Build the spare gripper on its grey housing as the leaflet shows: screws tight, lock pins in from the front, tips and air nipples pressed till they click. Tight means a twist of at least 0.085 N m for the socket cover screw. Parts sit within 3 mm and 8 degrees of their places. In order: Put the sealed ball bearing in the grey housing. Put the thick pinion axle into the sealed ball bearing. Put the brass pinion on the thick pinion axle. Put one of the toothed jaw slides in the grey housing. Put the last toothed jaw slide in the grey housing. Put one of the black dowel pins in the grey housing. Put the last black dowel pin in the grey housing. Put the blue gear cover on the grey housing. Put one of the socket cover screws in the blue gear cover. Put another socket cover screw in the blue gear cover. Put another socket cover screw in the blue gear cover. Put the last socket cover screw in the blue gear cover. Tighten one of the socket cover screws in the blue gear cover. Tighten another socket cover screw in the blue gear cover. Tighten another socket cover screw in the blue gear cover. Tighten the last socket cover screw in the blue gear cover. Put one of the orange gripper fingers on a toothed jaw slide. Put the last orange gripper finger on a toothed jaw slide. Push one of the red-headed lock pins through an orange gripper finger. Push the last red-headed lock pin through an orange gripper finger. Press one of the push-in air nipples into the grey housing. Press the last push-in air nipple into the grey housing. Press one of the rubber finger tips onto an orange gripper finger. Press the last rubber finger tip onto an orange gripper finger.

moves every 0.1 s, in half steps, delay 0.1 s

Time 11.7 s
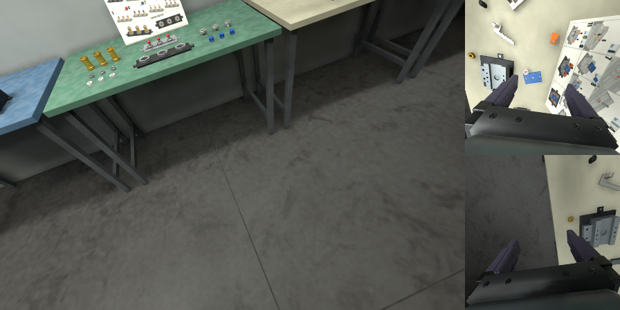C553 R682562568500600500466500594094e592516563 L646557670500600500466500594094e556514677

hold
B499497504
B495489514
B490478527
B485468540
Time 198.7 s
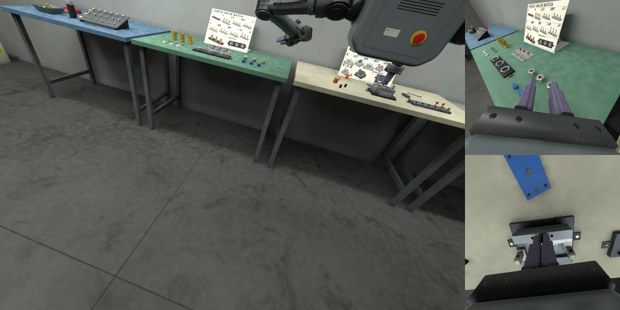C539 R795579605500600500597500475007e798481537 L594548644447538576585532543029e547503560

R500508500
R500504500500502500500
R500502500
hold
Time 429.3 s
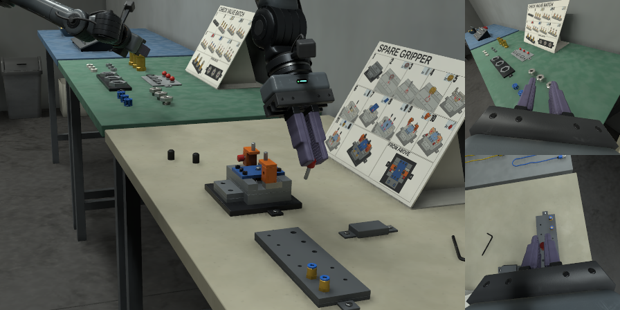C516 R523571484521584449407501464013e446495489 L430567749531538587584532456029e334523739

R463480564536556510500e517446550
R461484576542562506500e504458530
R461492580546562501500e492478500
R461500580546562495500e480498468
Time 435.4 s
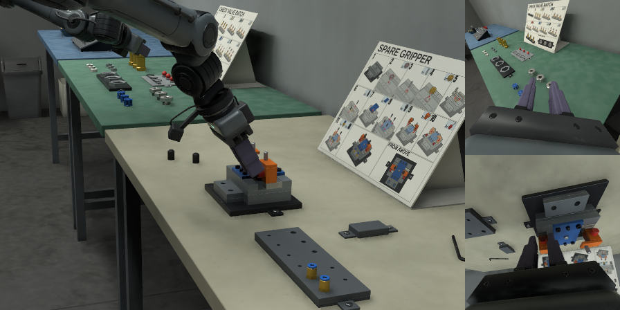C516 R505595546548586517467500594023e435504476 L430567749531538587584532456029e334523739

R504472482500500502500
R510464462498500506500
R515464442496500508500
R521468420496500510500
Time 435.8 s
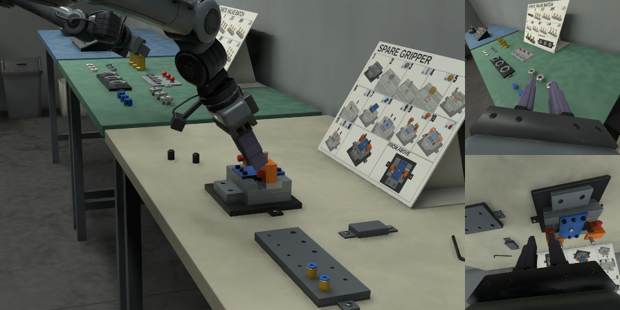C516 R506589540546587516467500594026e433503473 L430567749531538587584532456029e334523739

R525476406496500512500
R525484402496500514500
R525492402496502512500e490494494
R527498400496502512500e496490498
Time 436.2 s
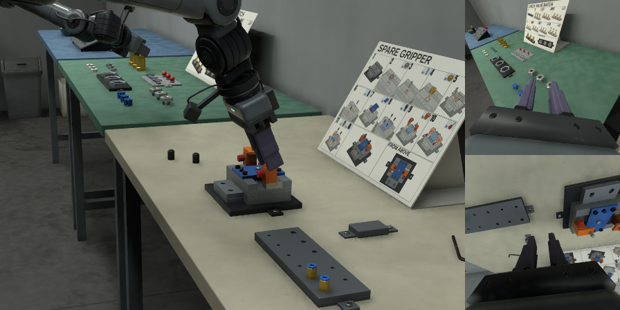C516 R512584519538592514467500594026e427503469 L430567749531538587584532456029e334523739

R527504398494500512500
R525510400494500512500
R525516402496500512500
R525522402496500510500
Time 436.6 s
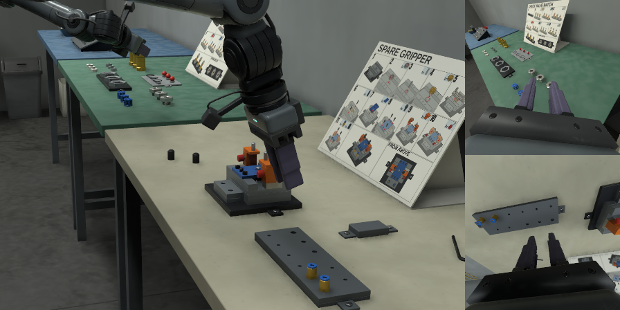C516 R517585497529595511467499595026e428502470 L430567749531538587584532456029e334523739

R525528404494500510500
R521538414496502510500
R519542426496502508500
R515544442
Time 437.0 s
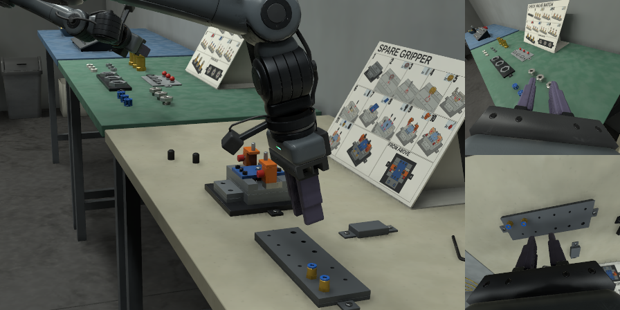C516 R522593477521597508468499595026e435503475 L430567749531538587584532456029e334523739

R510542460498500502500
R506534476
R504524488
R502512494
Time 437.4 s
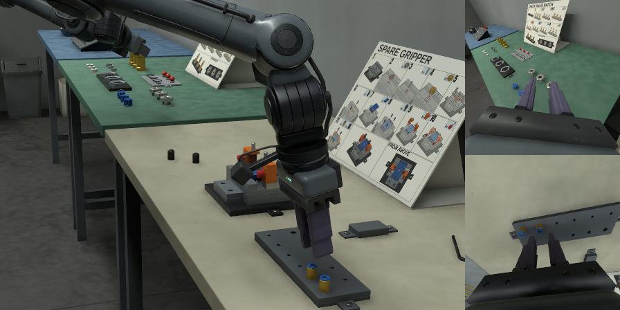C516 R524601470519598507468499595026e441507482 L430567749531538587584532456029e334523739

R500504498
hold
hold
R502500500
hold
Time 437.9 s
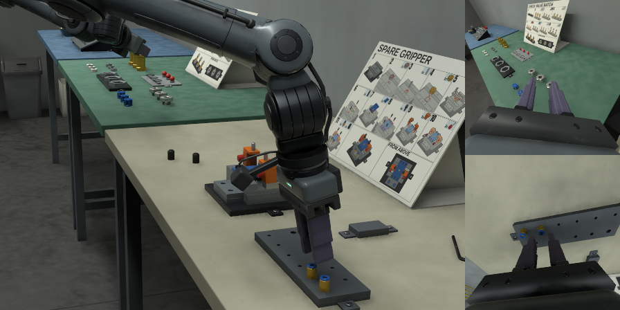C516 R524602469520598507468500595026e442508482 L430567749531538587584532456029e334523739

hold
R498514500
R498526500
R498526500
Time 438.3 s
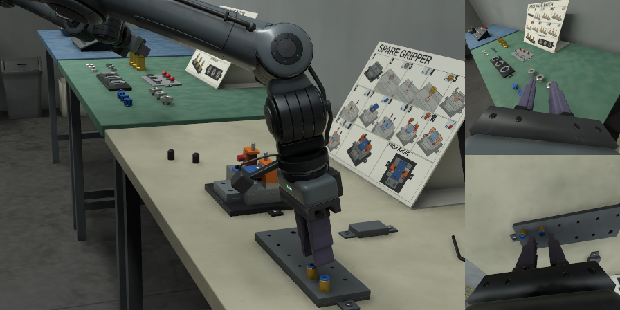C516 R524604469520598507468500595026e442509482 L430567749531538587584532456029e334523739

R500520500
R500512500
R500506500
hold
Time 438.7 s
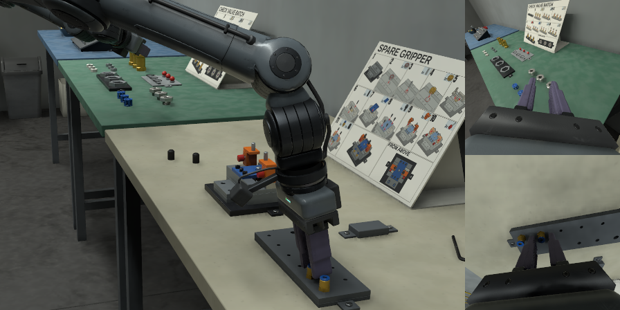C516 R524608469520598507468500595026e443511483 L430567749531538587584532456029e334523739

hold
hold
R500500500500500500474
hold
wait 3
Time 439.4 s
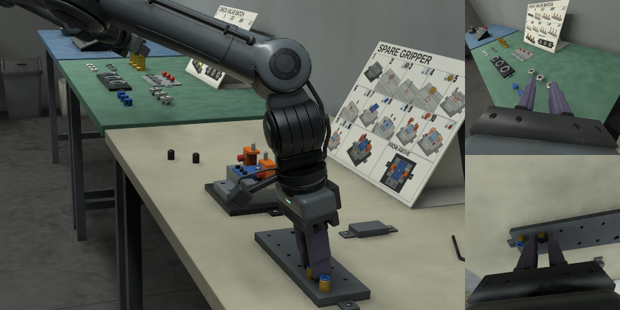C516 R524608469520598507468500595016e443511483 L430567749531538587584532456029e334523739

hold
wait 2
R500484500
R498466504500498500500
R494450516500482500500
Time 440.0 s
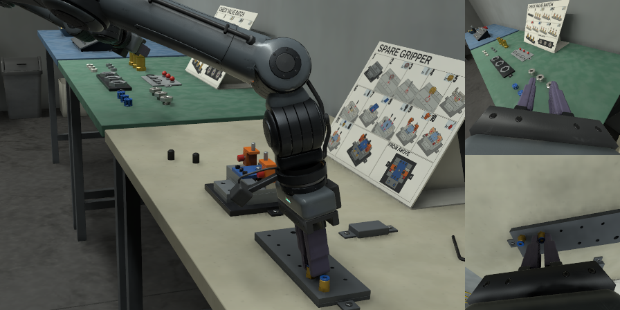C516 R524607469520598507468500595013e442511483 L430567749531538587584532456029e334523739

R488446530500462500500
R483450546500444500500
R479456558500430502500
R477464564500424502500
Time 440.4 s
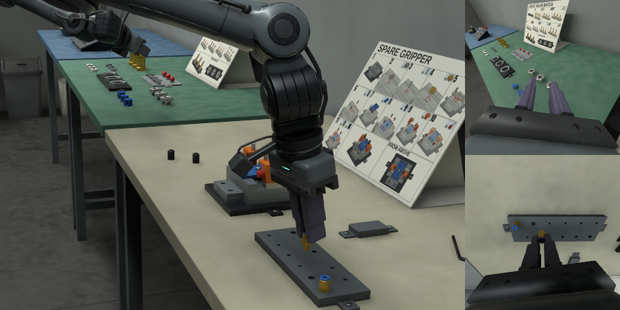C516 R522595475518598512444500583013e439504479 L430567749531538587584532456029e334523739

R475470568502424500500
R473476568502424500500
R471480568500424502500
R473484570500424502500
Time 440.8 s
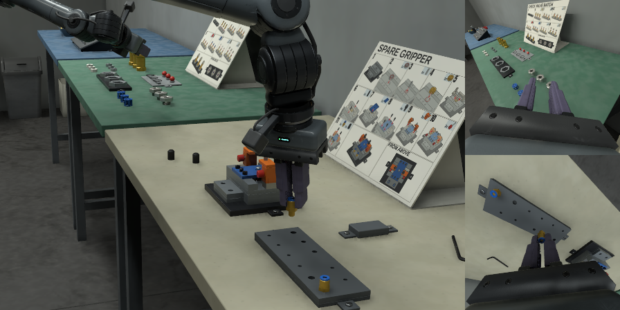C516 R516589490508598520408500539013e438500479 L430567749531538587584532456029e334523739

R473486570500424500500
R471490570500424500500
R471492570500424500500
R471496570500424502500
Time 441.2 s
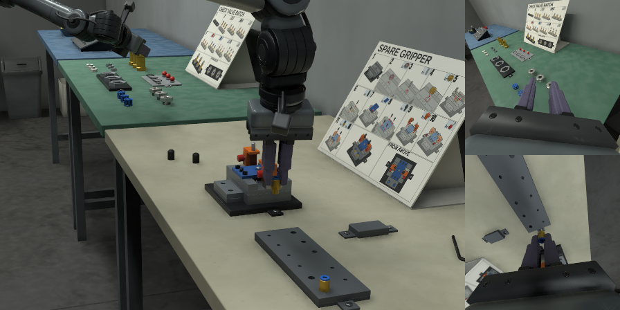C516 R510585505496598520402500482013e442496483 L430567749531538587584532456029e334523739

R471498568500424502500e524476536
R471500568500424502500
R471500570502424500500
R471506568500424500500
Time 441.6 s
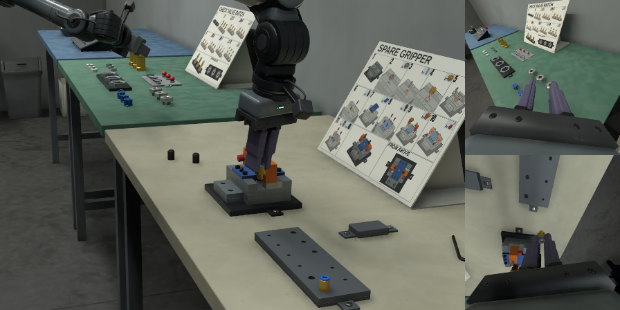C516 R504585520485598515428499430013e447492490 L430567749531538587584532456029e334523739

R473508568500424500500
R473510570500424502500
R475512570500426500500e525480558
R475518568500426500500
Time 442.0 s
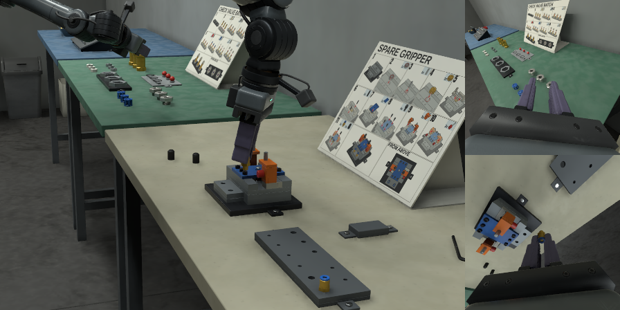C516 R497586536479598504479499402013e452489500 L430567749531538587584532456029e334523739

R475522568500426500500
R477528564500432500500e521510548
R479530558502440500500e519516544
R483534546502458500500e514514538
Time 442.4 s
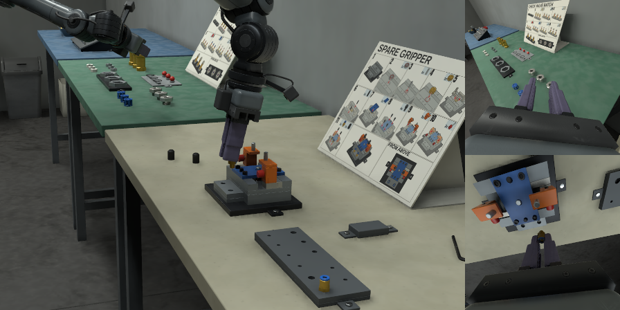C516 R492591551480598492533499406013e457487513 L430567749531538587584532456029e334523739

R488534536500474500500e512516534
R492530524500488500500e510522524
R496522516e506520508
R498510506e502516496
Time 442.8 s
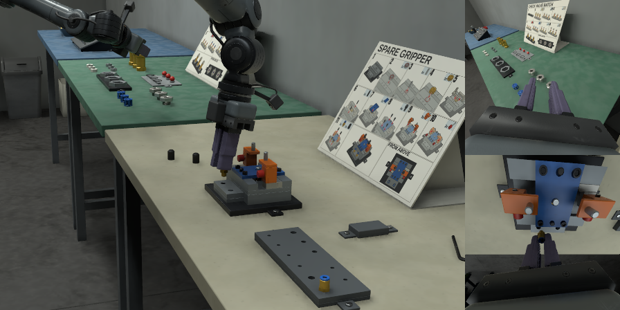C516 R489598559482598488554499416013e460491520 L430567749531538587584532456029e334523739

R500504500e500510494
Re500506496
hold
hold
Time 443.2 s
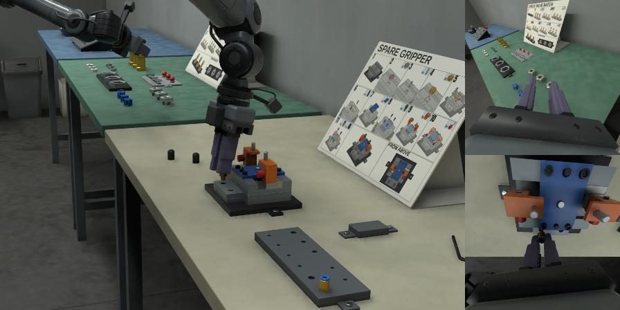C516 R489600560482598488554499416013e460494519 L430567749531538587584532456029e334523739

hold
R500504500
R500508500
R500508500500502500500
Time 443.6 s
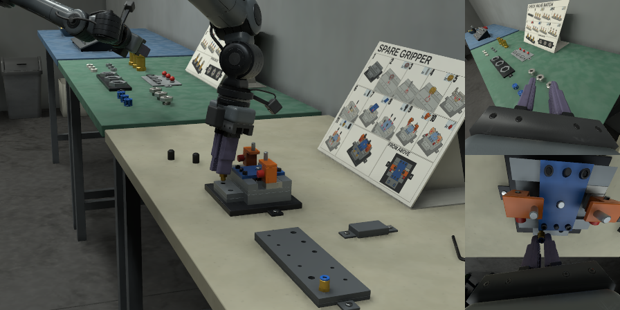C516 R489601560482598488554499416013e460494519 L430567749531538587584532456029e334523739

R500506502500508500500
R498504502500512500500
R498502500500514500500
R500502500500516500500
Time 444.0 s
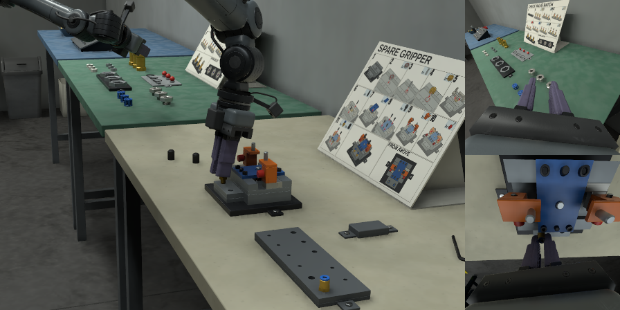C516 R488602560482598489548499412013e460495519 L430567749531538587584532456029e334523739

R500500502500516500500
R500500502500516500500
R500500500500514500500
R500504500500512500500
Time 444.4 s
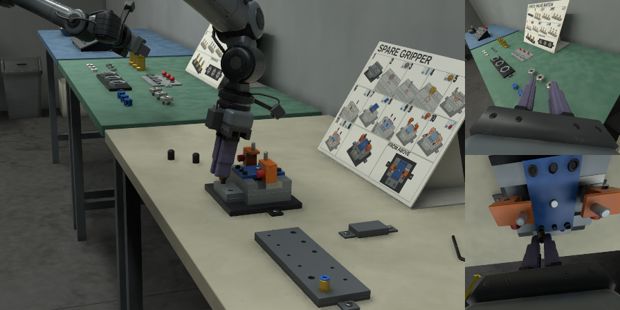C516 R488602560480598491537499407013e460496518 L430567749531538587584532456029e334523739

R500508500500508500500
R500506500500504500500
hold
hold
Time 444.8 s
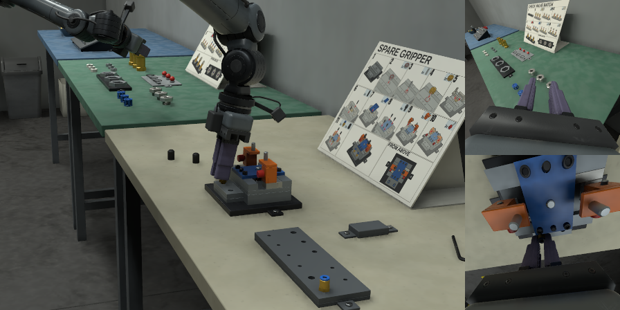C516 R488603560480598492533499405013e460498518 L430567749531538587584532456029e334523739

R500502500
R498506500
R498512502
R496518502
R494524502
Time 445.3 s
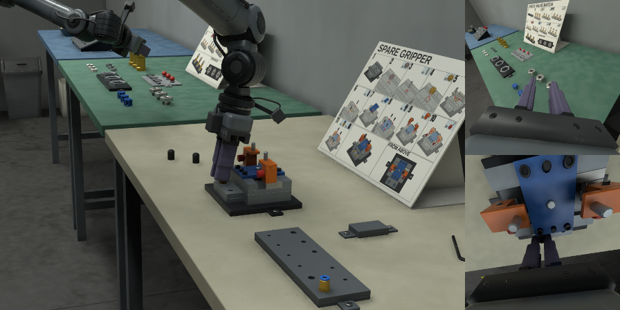C516 R488604560480598492533499405013e460498518 L430567749531538587584532456029e334523739

R492526502
R492524502500500500500
hold
R494516500
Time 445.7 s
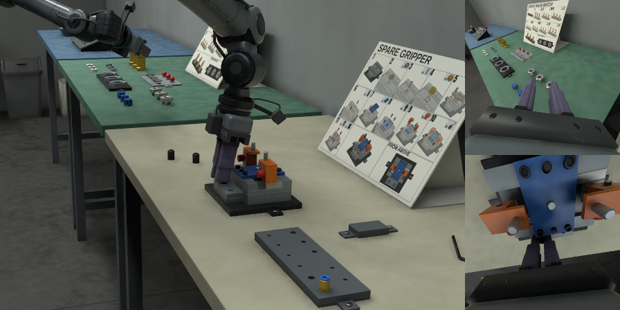C516 R489604560481598492532499405013e460498518 L430567749531538587584531456029e334523739

R496508500
R498502500
R498496500
R498494500
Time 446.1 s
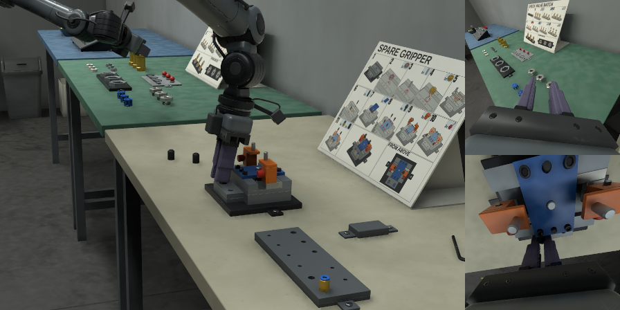C516 R488604560481598492532499405013e460498517 L430567749531538587584532456029e334523739

R498492500
hold
hold
R498496500500500502510
R498500500500500502509
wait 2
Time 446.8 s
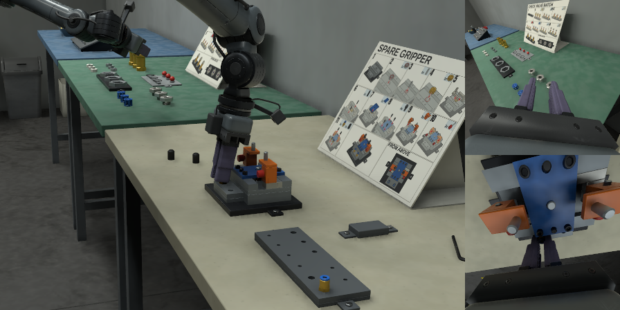C516 R488604560481598493532499405013e460498517 L430567749531538587584532456029e334523739

hold
hold
R502500500
hold
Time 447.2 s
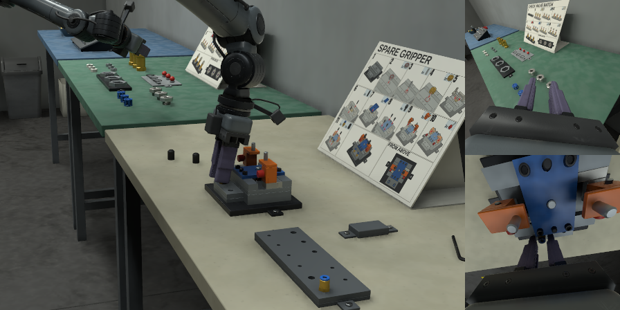C516 R488604560480598492532499405022e460498517 L430567749531538587584532456029e334523739

hold
hold
R500484500500500500504
R500468498500504500500
R506458484500518498500
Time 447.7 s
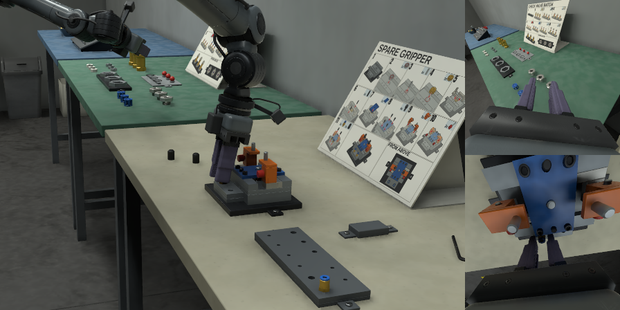C516 R488603560480598492532499405022e460498517 L430567749531538587584532456029e334523739

R512456466500538500500
R521458444500562500500
R527466426500580500500
R531474416500590500500e465502424
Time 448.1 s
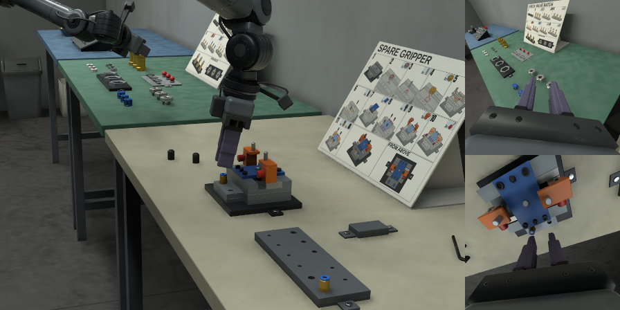C516 R491594553479598498505499400026e457495508 L430567749531538587584532456029e334523739

R535480410500592500500e463504430
R537486408500592500500e463512436
R539490406500592500500e463518440
R539494404500592500500e463516446
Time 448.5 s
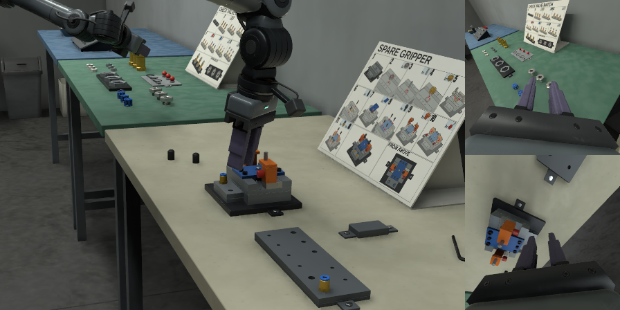C516 R499589534483598512439499420026e449496492 L430567749531538587584532456029e334523739

R539498402500590500500e465512454
R539500402500588500500
R541500404500588500500
R541504402500588500500
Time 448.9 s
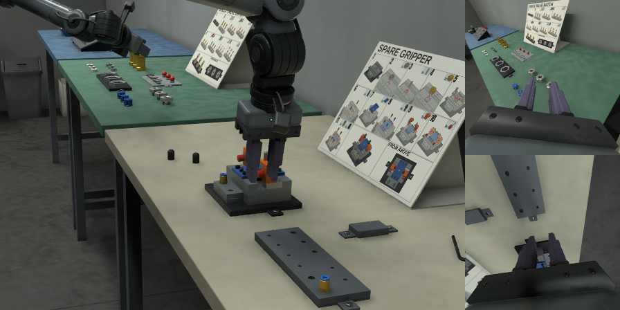C516 R507588512495598521403499478026e442500482 L430567749531538587584532456029e334523739

R541508402498588498500
R539512400498586500500
R537514400500584500500
R539518404500582498500
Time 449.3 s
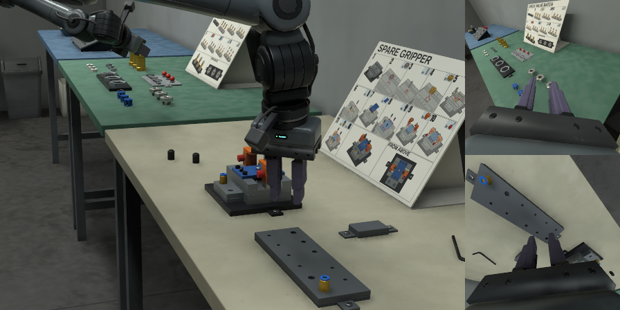C516 R516590490508598519410499543026e439504479 L430567749531538587584532456029e334523739

R537522410498578498500
R531524422498568500500
R527526432498556500500
R523530444498538500500e533522544
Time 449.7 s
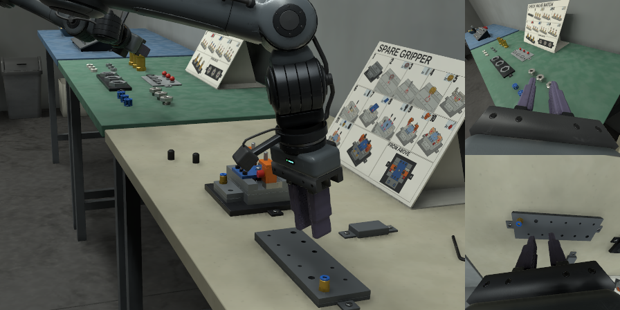C516 R523594470517598511449499586026e442508482 L430567749531538587584532456029e334523739

R516530458500524500500e535528548
R512524472e529530544
R508520486e518526534
R504510494e510516518
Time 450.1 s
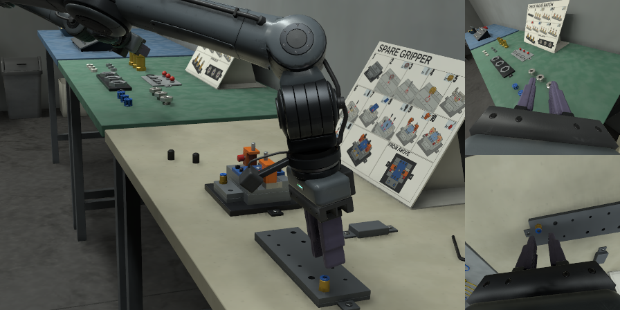C516 R527600460519598508468499595026e449514492 L430567749531538587584532456029e334523739

R502504496e502508508
Re500502502
hold
hold
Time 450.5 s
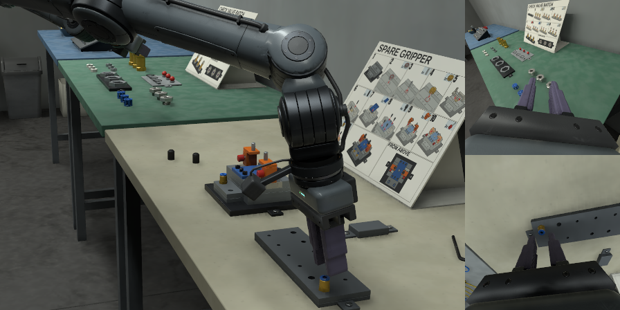C516 R528602459519598507467499595026e450517495 L430567749531538587584532456029e334523739

R498514500
R498526500
R498526500
R500520502
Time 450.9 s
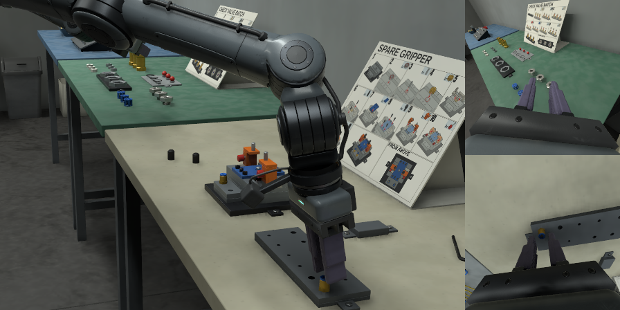C516 R527605459519598507467499595026e450518495 L430567749531538587584532456029e334523739

R500512500
R500506498
R500502498
hold
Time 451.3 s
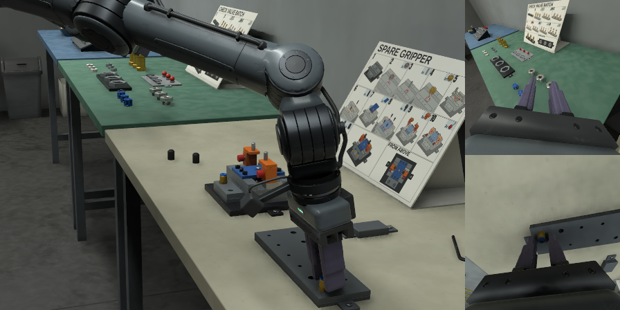C516 R527608459519598507467499595026e450520496 L430567749531538587584532456029e334523739

hold
R500500500500502500474
hold
R500500500
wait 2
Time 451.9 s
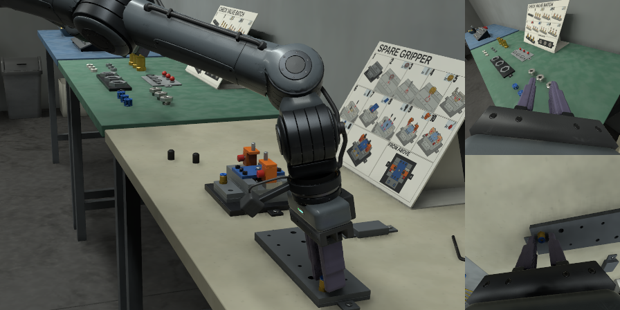C516 R527608460519598507468499595024e451521496 L430567749531538587584532456029e334523739

hold
hold
hold
R500484502
R498468504500496500500
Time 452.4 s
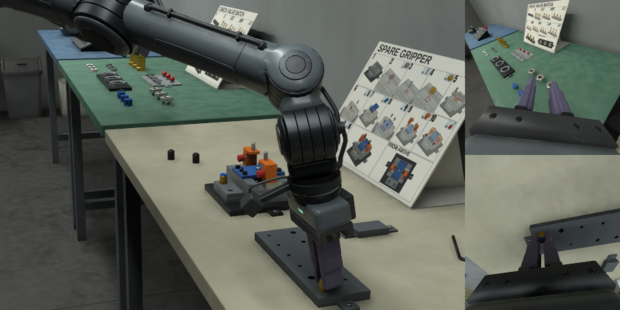C516 R527607459519598507468500595013e451521496 L430567749531538587584532456029e334523739

R494456518500478500500
R488454534500458500500
R481456548500442500500
R477464558500430500500
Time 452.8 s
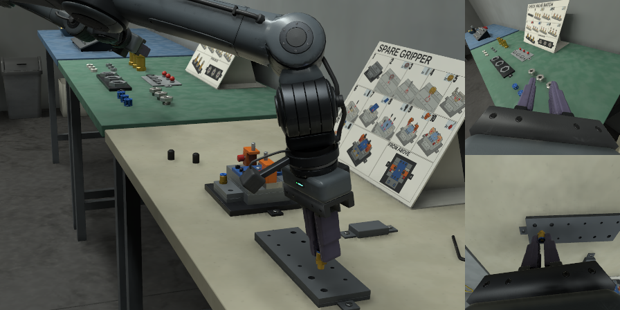C516 R526598465518598511448500586013e448512490 L430567749531538587584532456029e334523739

R475470564500426500500
R475476566502426502500
R473482566502424502500
R473484568500424500500
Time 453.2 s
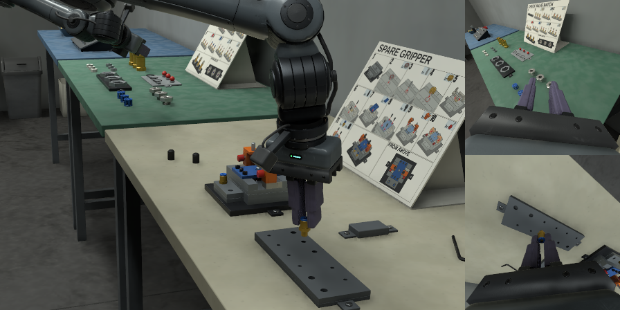C516 R520592478509598519411500545013e443505484 L430567749531538587584532456029e334523739

R473488568500426500500
R473490566500426500500
R473492568500424500500
R471492568500424502500
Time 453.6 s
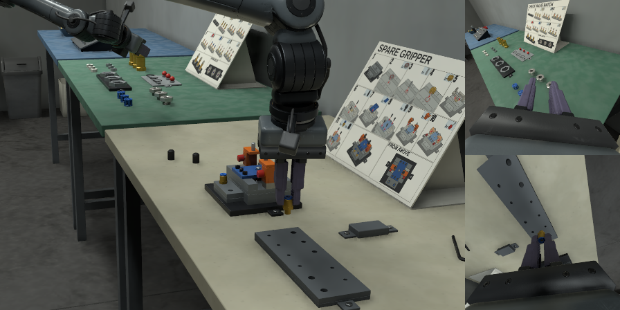C516 R514589493498598521401501489013e444501484 L430567749531538587584532456029e334523739

R471496568500426502500e514474522
R473498568500426500500
R473500568500426500500
R473500566502426502500
